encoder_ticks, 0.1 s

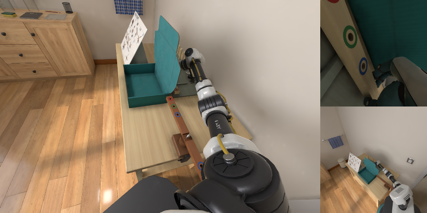R joints 50 52 60 77 -72 -102, 611 -594 32, 57 -29 -77, 46 89 0, 24, tips 15 27 124, 23 67 125, 6 67 125, -10 42 56, -22 42 51. Torso joints 209. Base. Head -40 42. Camera 137 -59 498, 45 -47 -76, -63 -77 10
2618,2637,2725,2923,1234,892,24,15,27,124,23,67,125,6,67,125,-10,42,56,-22,42,51,209,0,0,2048,1594,2526

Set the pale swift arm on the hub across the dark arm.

2623,2639,2733,2920,1226,902,9,16,52,115,22,53,121,6,55,120,-10,42,56,-21,42,51,209,0,0,2048,1595,2526
